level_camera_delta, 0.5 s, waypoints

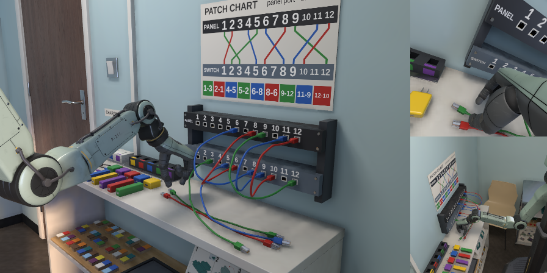R -91 358 1048, -6 99 13, 90 0 44, 13, tips 19 34 149, 20 78 150, 8 52 90, -14 49 79. Base. Camera 411, 0 20 98, 100 0 0

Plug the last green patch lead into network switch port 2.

R495530524500499500501t500500500i500500500m500500500r500500499
